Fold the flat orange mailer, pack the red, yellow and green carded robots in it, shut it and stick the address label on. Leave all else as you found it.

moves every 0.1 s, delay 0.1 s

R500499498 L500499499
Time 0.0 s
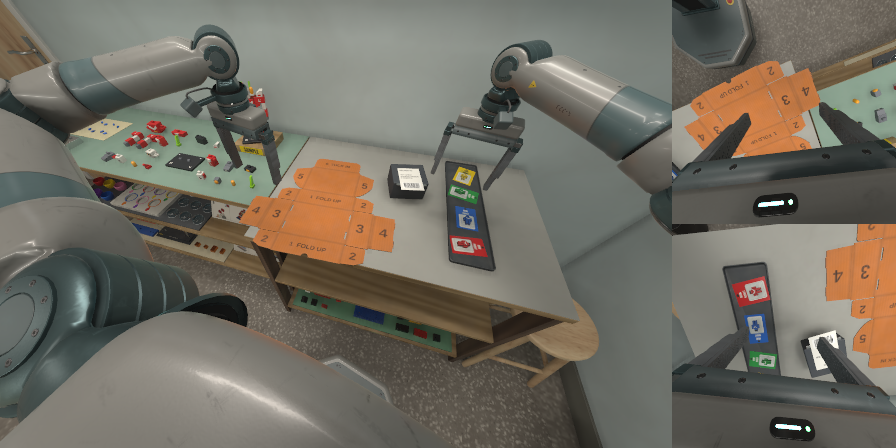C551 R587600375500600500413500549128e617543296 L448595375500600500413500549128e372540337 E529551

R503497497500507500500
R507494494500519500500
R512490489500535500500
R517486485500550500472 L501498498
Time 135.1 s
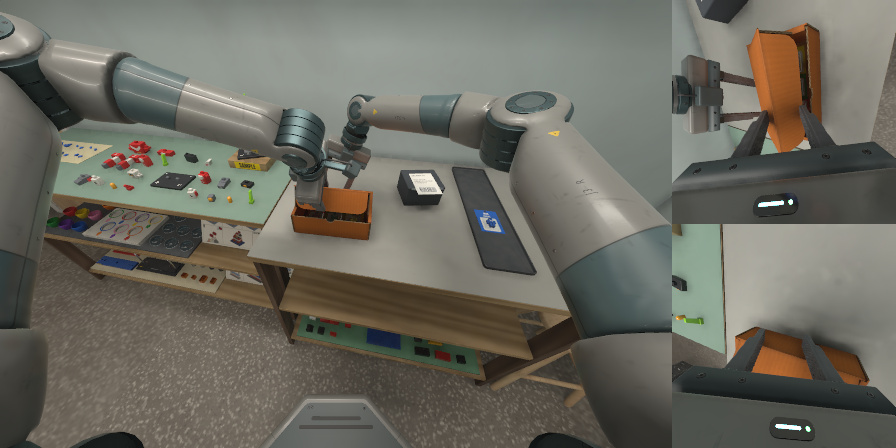C545 R496611402466594498593533486070e575534341 L492592373507584554488554417057e406512329 E500545

R500498499 L500510496500501500492
R504488507500501500500 L499508494
R513478514 L499507492500500500493
R535469513503502501500 L499507491
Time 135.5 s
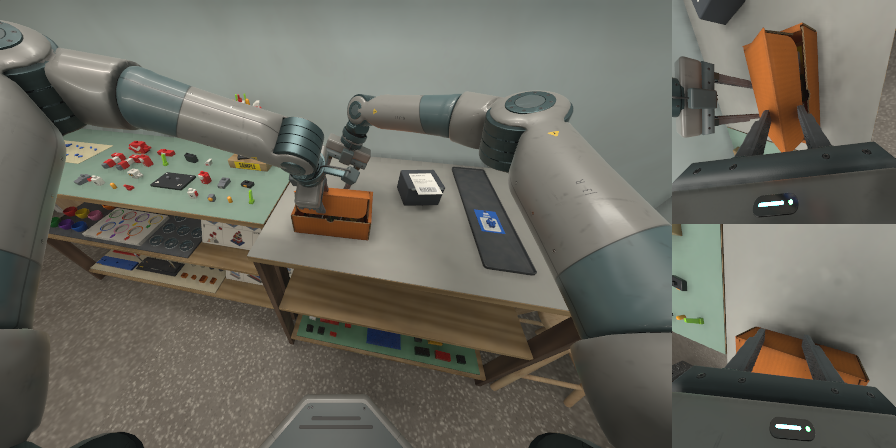C545 R497609404466594498593533486070e575534341 L492595371508584554488554417047e405515330 E500545

R557467505505502501500 L499506491500500500494
R574467497507502501500 L499506490
R580469491507502501460 L500507489499500500495
R581472488508503501500 L499511487497500501500
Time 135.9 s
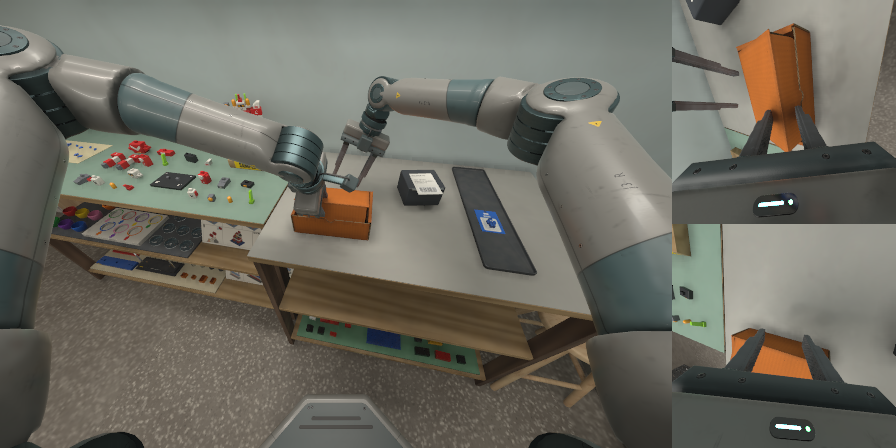C545 R512600406465594503593535486070e588529337 L492597369508584554488555417042e405516330 E500545

R580474487508508502500 L498515486494500501512
R574480483510520505500e580485451 L497517486491500502500e502505503
R566486479511532509500e579483442 L498517487489500502514e502506503
R552491476512538511500e567480442 L498514489489500502500e503505502
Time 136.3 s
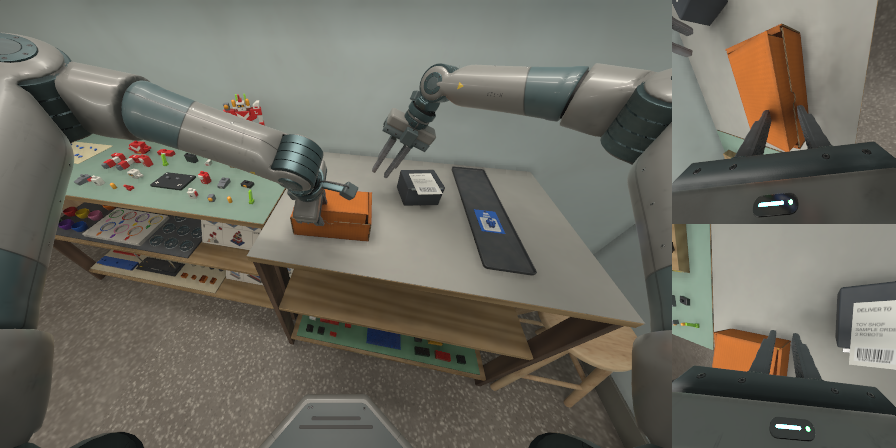C545 R538592403464592516590538481030e615523325 L491601365507586550487550415050e405517331 E500545

R540495477511538512500e551482448 L499512491490500501500e502506503
R531498478510536512500e540490457 L498510494492500501506
R528499480509535512500e536508465 L498508496494500501500
R527500480508535512500e535527471 L499506498
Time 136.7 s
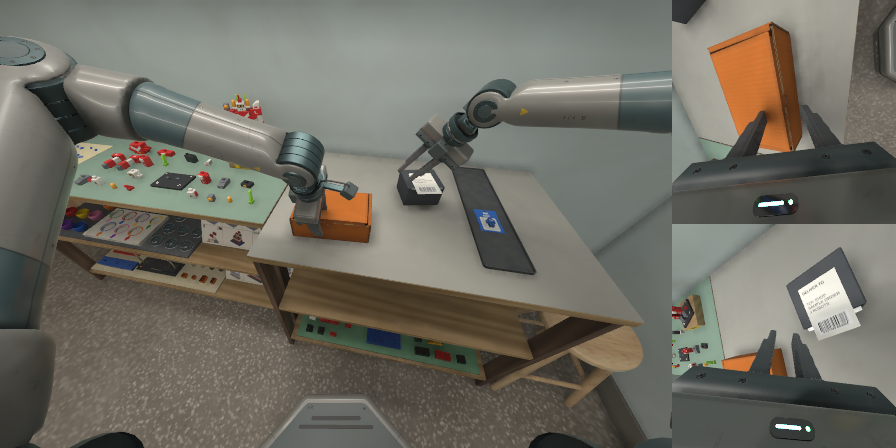C545 R555590395467582546566555450030e638517303 L491606363506592539486539409066e406519332 E500545

R529501480509536512500e535546475 L499497498
R533503480510539512500e530557480 L499483498
R535505480511541512500e525559484 L495469503497500498500
R534506482511539512500 L485462516490501496500
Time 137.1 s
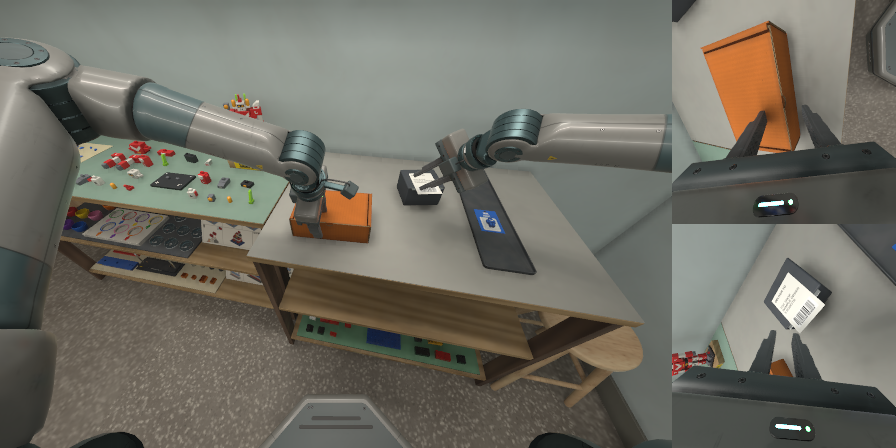C545 R565591388480573565533568435030e649533295 L490604362505593537486537408066e405516330 E500545

R527506485510533510500 L473465532483501493500
R516504491507521506500 L465472546477502491500
L462480551475502490460
L465484548476503491500
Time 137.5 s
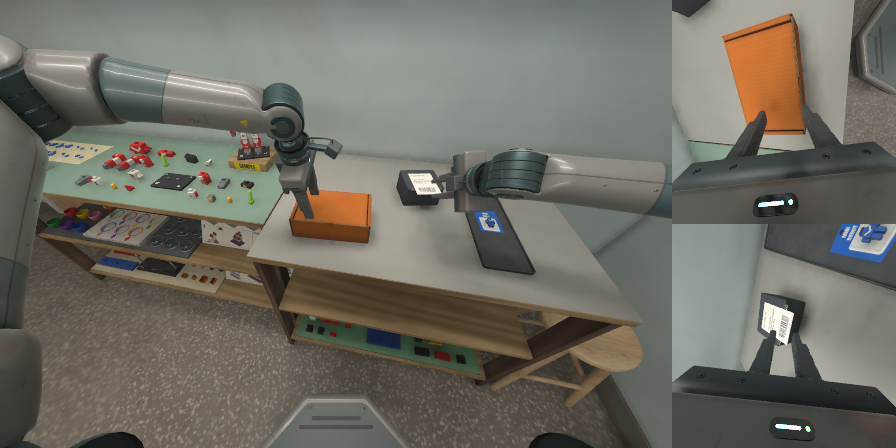C545 R574594384497564576503576436030e651542294 L482594373512598518487520403066e395519327 E500545

L473488537481503492500
L484492522
hold
hold
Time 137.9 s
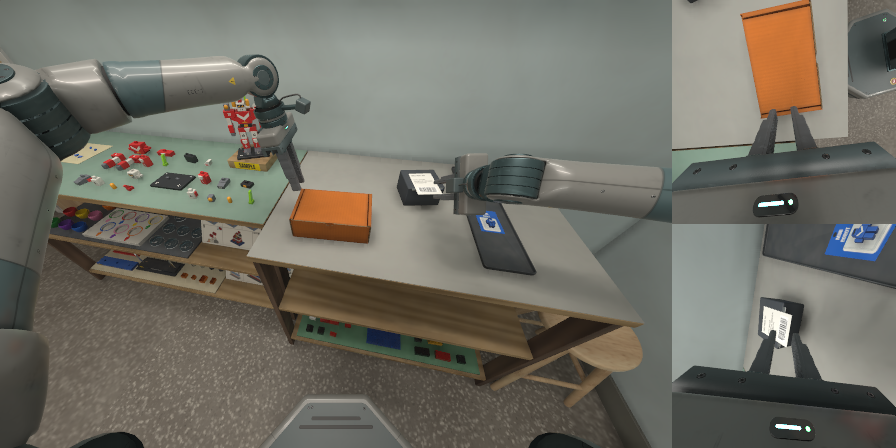C545 R574594384498564577502577436030e651542294 L474590384521598497485501401026e396524329 E500545

hold
L499499500
hold
hold
hold
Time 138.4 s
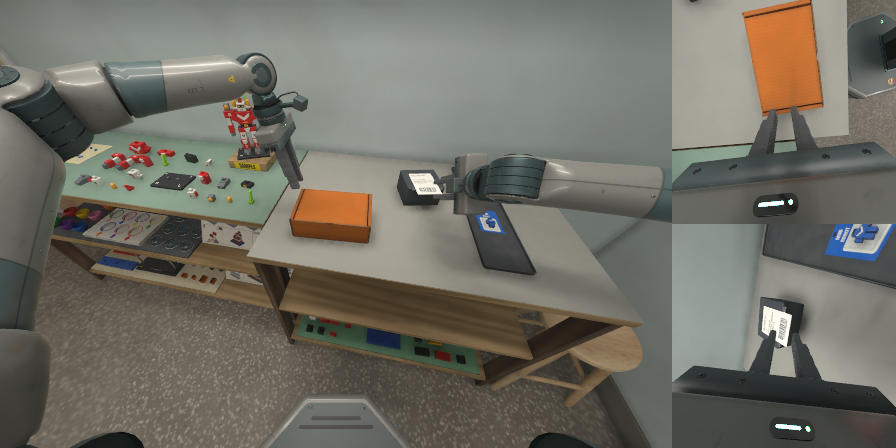C545 R574594384498564577502577436030e651542294 L474590385521598497485500401026e396524329 E500545

hold
hold
hold
R498498499 L498499499
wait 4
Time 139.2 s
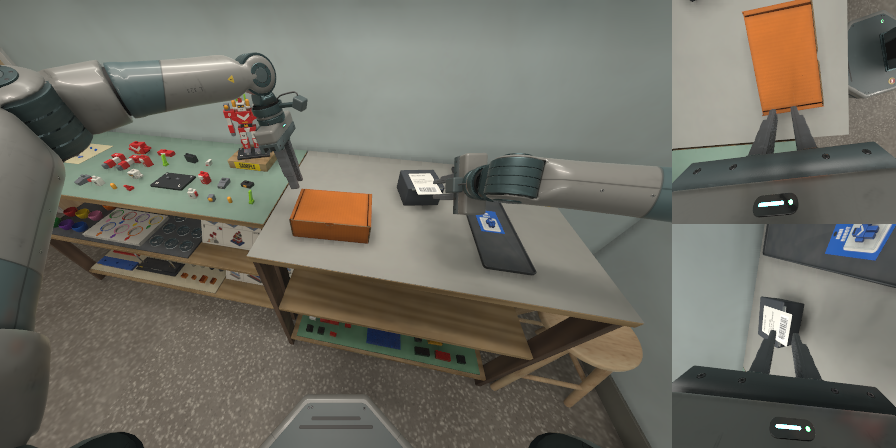C545 R574594384498564577502577436030e651542294 L473590385521598497485500401026e396524329 E500545

R498508510e497515507
R497517521500499500500e492528513
R497522527e491534515 L500500499e502502501
R498520525e491527513 L500500499e503500502
R498514518e494519509
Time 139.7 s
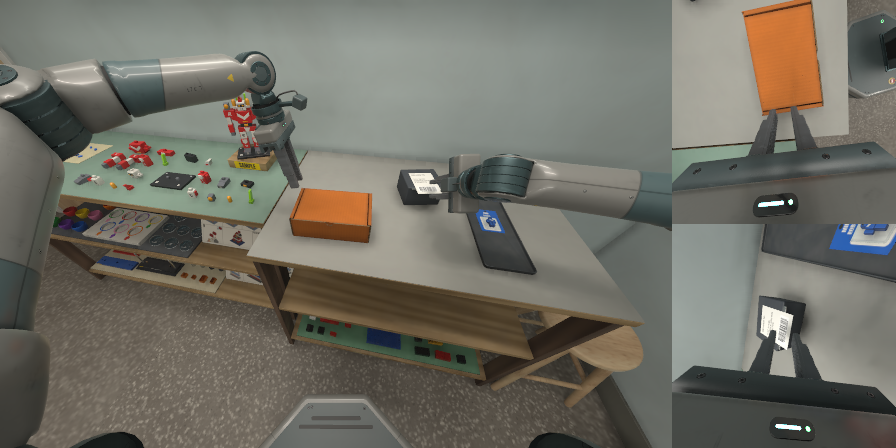C545 R573598390497565576503576435030e649550298 L473590385521598497485500401026e396524329 E500545

R499509512e494515507
R499501506e498511503
R500494503e497506503
R499490502e499503502
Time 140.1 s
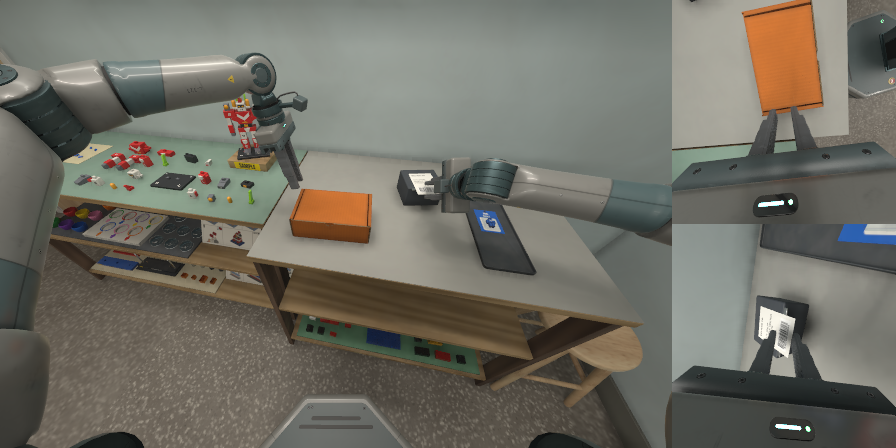C545 R573602395497564576503577436030e648554299 L474591385521598497485501401026e396524329 E500545

R499489503
R499492502
hold
hold
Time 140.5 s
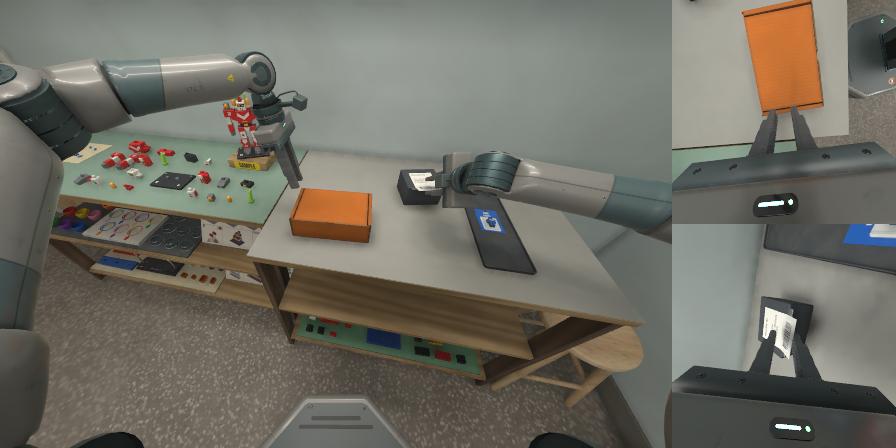C545 R573599395497564577503577436030e647553299 L473590385521598497485500401026e396524329 E500545

R499498499500500500496
hold
R499499499500500500496
R499499499500500500496
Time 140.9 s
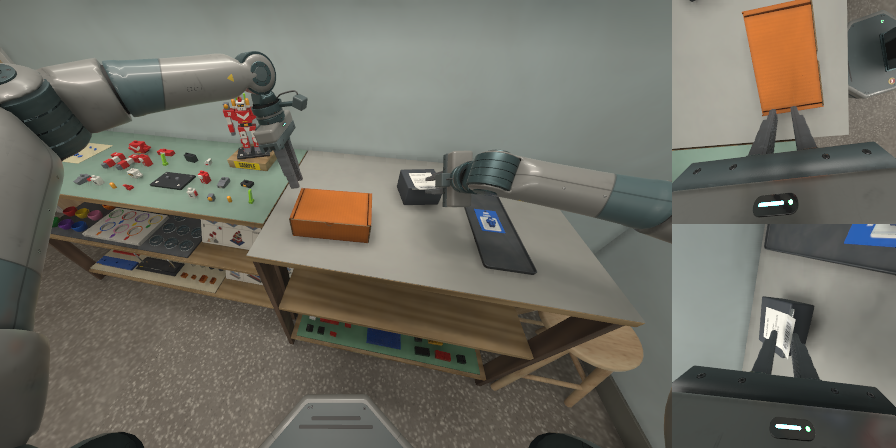C545 R573599396497564577503577436026e647553300 L473590385521598497485500401026e396524329 E500545

R500499499500500500496
R500499499500500500496
R500499499500500500496
R499499499500500500496
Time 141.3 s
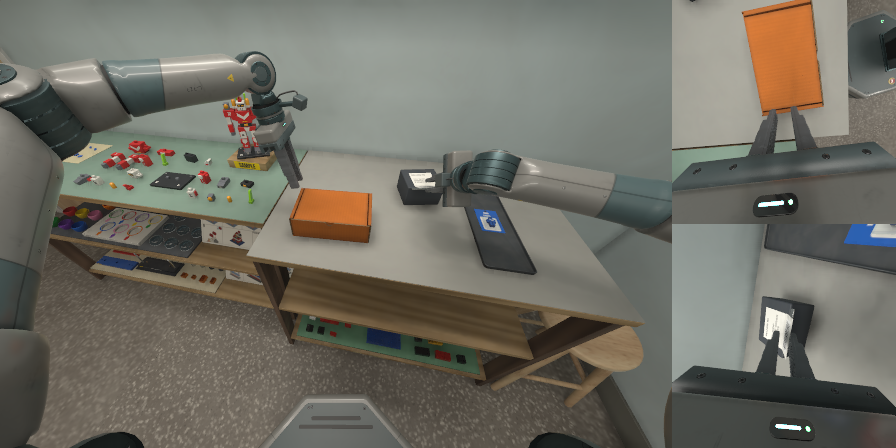C545 R573599396497564576503576436016e647553299 L474590385521598497485500401026e396524329 E500545

R499499499500500500496
R499499499500500500496
hold
R499499499500500500497
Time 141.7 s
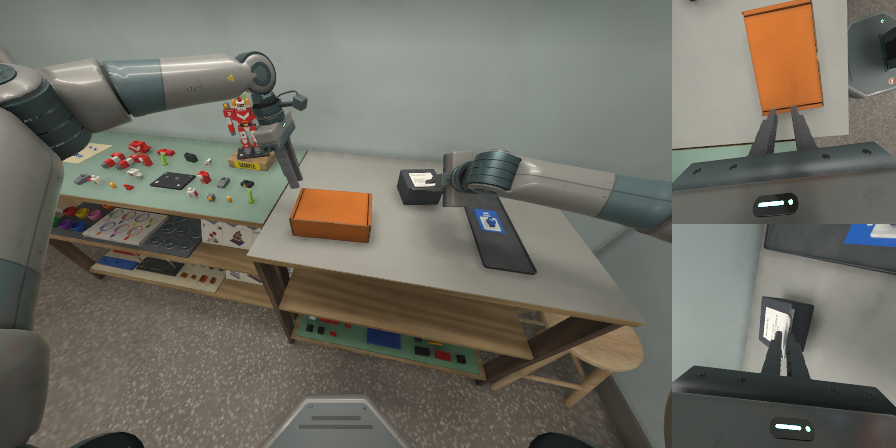C545 R573599396497564576502576436009e647553300 L474590385521598497485500401026e396524329 E500545

hold
R499498499500500500497
hold
hold
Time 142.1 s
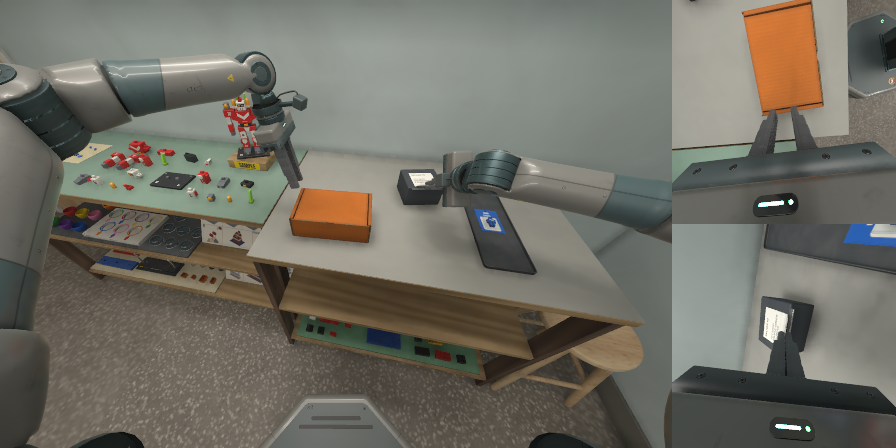C545 R573599395497565576502576435000e647553300 L473590385521598497485500401026e396524329 E500545

hold
R500492502
R499485505
R499477507
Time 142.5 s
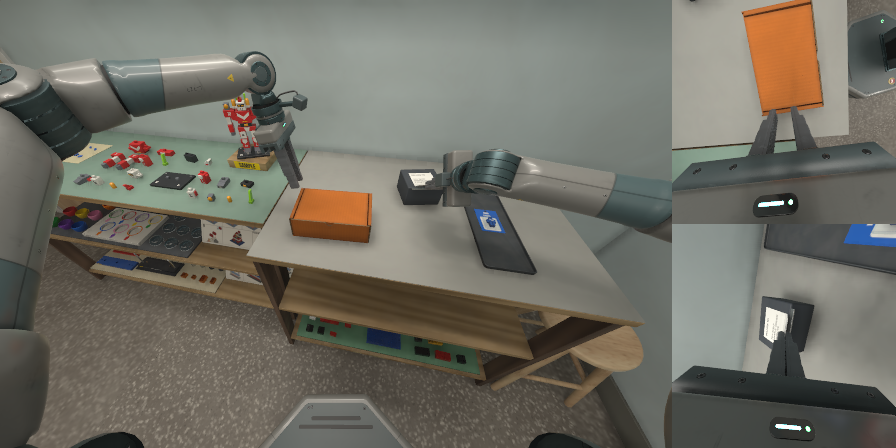C545 R573598396497565576502576435000e647553300 L473590385521598497485500401026e396524329 E500545

R499475509
R499471508e495486506 Le502502502
R499468508e494484507
R499463509e494482507
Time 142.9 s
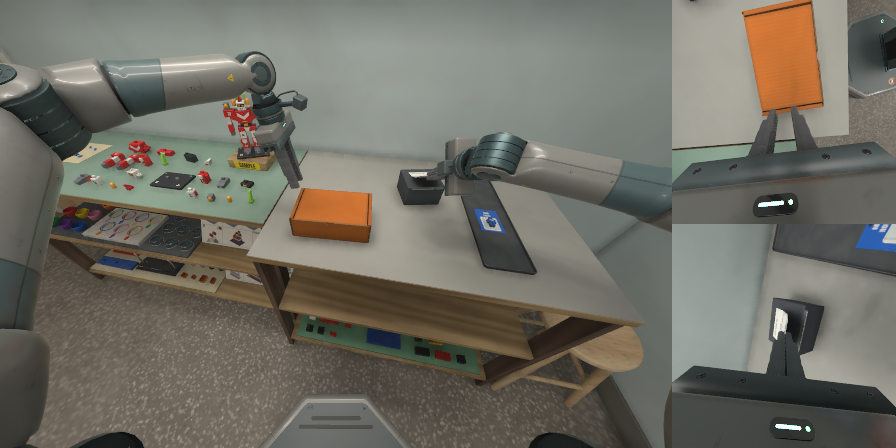C545 R573590399497565576502576435000e646548301 L474590385521598497485500401026e396524329 E500545

R496460508501498500500e493482507
R478461502501488500500e497484503
R457467493501477500500e498488502
R438481483501466500500e499494501
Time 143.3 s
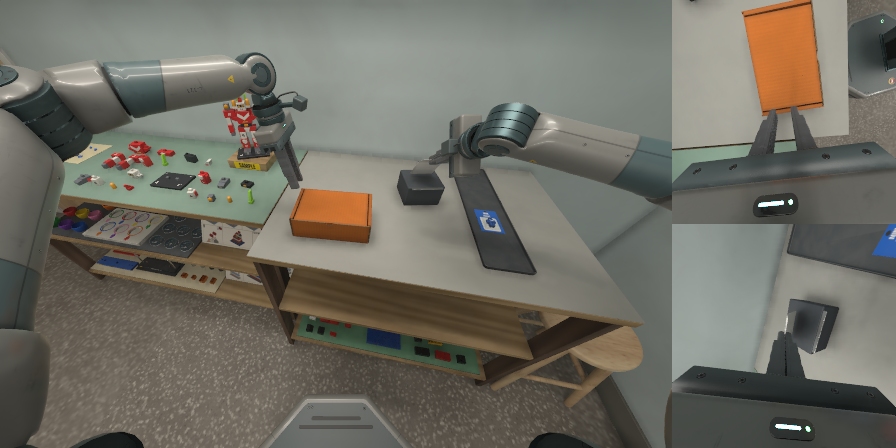C545 R569578401492564576507577436000e645543302 L473590385521598497485500401026e396524329 E500545

R427493476501460501500e499501502
R422502472501456501500e496506506
R421505471501455502500e489507513
R420506470501455502500e484507519
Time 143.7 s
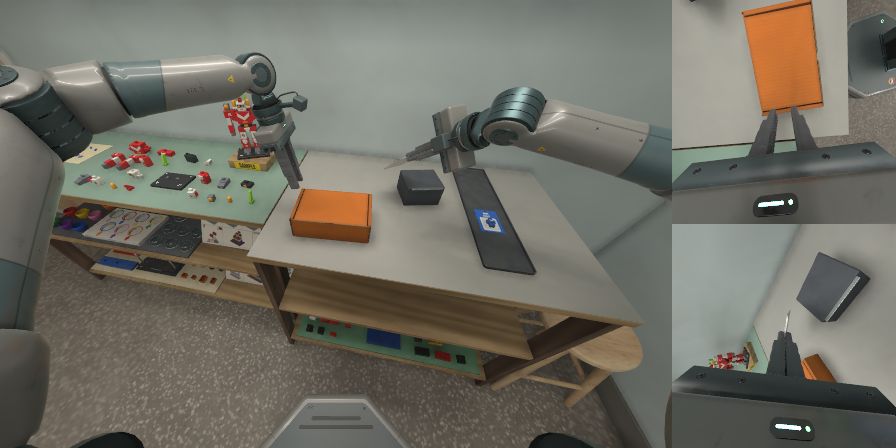C545 R546576394460564565534577446000e643543304 L473590385521598497485500401026e396524329 E500545

R420506470501455502500
R420506470501455502500
R421506471501456502500
R429505473501460502500
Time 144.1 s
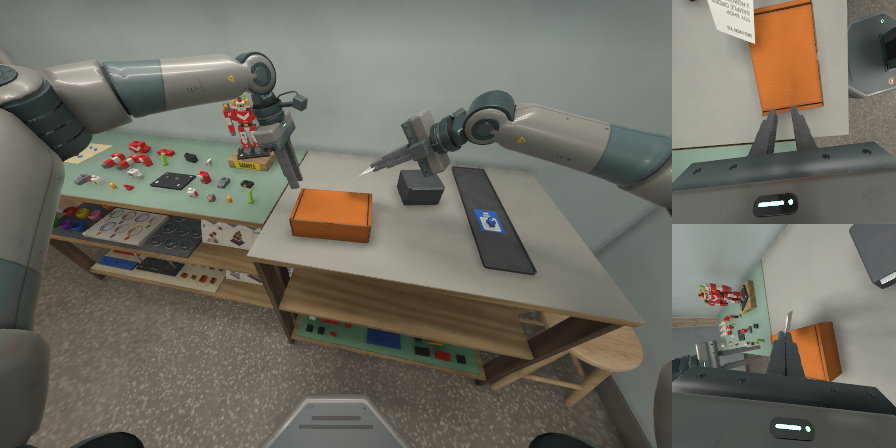C545 R523577385435563542553578466000e638545311 L474590385521598497485500401026e396524329 E500545

R440504477501466501500
R461501484501477501500
hold
hold
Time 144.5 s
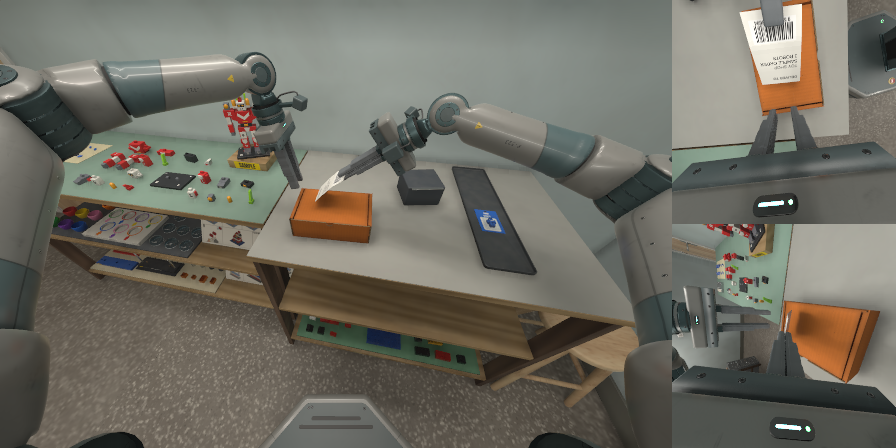C545 R502579377422562511561578491000e624551323 L474590385521598497485500401026e396524329 E500545

R499499498
hold
R499499499
R500505499 L504500494500499501500
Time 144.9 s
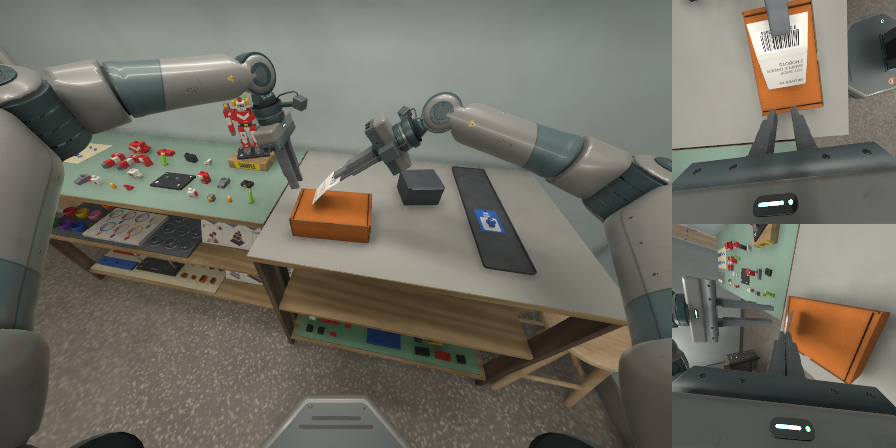C545 R501579377422562510561579492000e623552323 L474590385521598497485500401026e396524329 E500545

R500515499 L512501485500498503500
R502524498 L522503481501498505500
R503527498 L530506483501499507500
R507528498 L532511489501500509500
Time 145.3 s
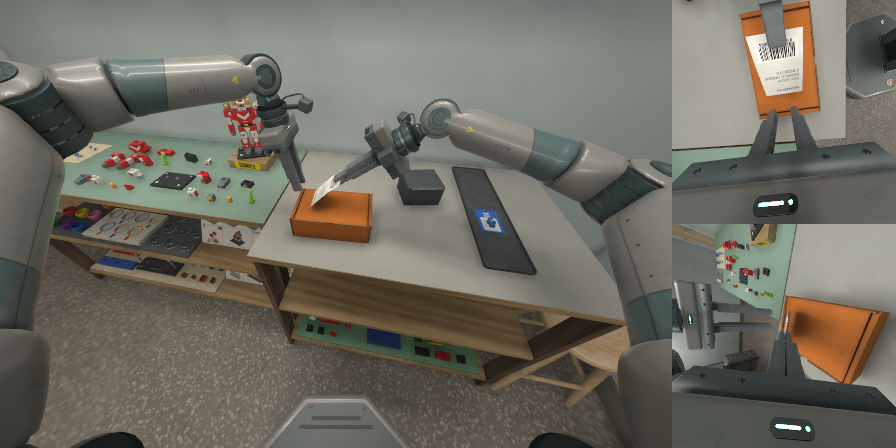C545 R501584377422562510561579492000e624555323 L478591381517598498487500401026e400522330 E500545

R510527498 L530517494501500510500
R513527497 L524522496501500511500e542499514
R514525497 L518526497502500510500e537501512
R513520497 L510526497502500508500
